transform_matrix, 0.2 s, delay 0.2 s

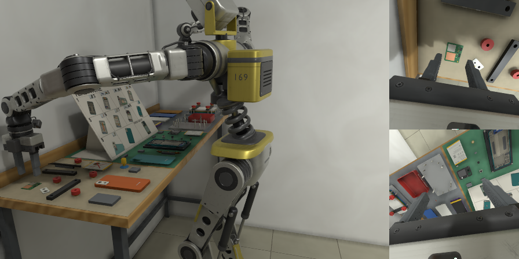R 329 -233 279, 0 0 -100, 0 100 0, 110. L 477 494 51, 0 0 -100, -98 -22 1, 50. Base. Camera -411 991 410, 48 -84 -27, -87 -49 -3
right matrix: -1.000 0.001 0.001 0.329 0.001 1.000 0.000 -0.233 -0.001 0.000 -1.000 0.279; gripper: 0.110
left matrix: 0.218 -0.976 -0.005 0.477 -0.976 -0.218 -0.005 0.494 0.004 0.006 -1.000 0.051; gripper: 0.050
base: 0.000 0.000 0.000

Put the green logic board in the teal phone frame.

right matrix: -1.000 0.001 0.001 0.329 0.001 1.000 0.000 -0.234 -0.001 0.000 -1.000 0.279
left matrix: 0.214 -0.977 -0.002 0.478 -0.977 -0.214 0.001 0.495 -0.001 0.002 -1.000 0.040
